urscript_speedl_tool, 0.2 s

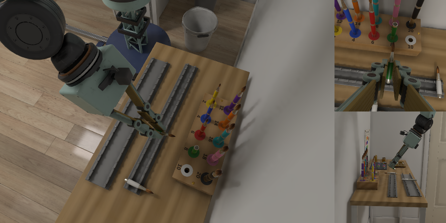R -37 510 168, 51 83 -23, -41 -1 -91, 11. Camera 1427, -1 92 39, 100 1 0

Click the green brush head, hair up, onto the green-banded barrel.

speedl(in_tool([0.081, -0.002, -0.029, 0.02, 0.75, 0.00]), a=5)
rq_move(255)
